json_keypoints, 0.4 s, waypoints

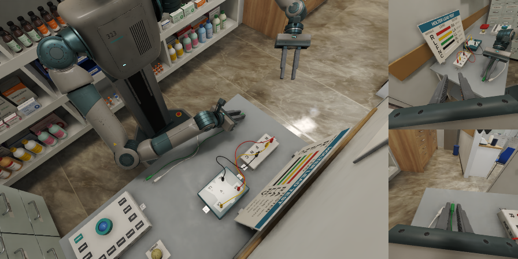R 507 240 23, 8 80 -59, 99 -10 0, 20. L 586 422 198, 50 -65 -57, -79 -61 0, 32. Base. Camera 840 -233 874, -44 26 -86, 66 74 -11
{"right": {"points": [496.7, 143.6, 93.9, 486.6, 242.0, 23.0, 526.9, 237.8, 23.0]}, "left": {"points": [526.4, 499.9, 266.6, 565.6, 406.1, 197.6, 607.0, 438.1, 197.6]}, "base": [0.0, 0.0, 0.000]}

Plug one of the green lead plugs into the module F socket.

{"right": {"points": [497.6, 147.9, 88.1, 497.7, 245.3, 17.2, 518.0, 243.1, 17.2]}, "left": {"points": [526.1, 499.6, 267.0, 565.3, 405.8, 198.0, 606.8, 437.8, 197.9]}}
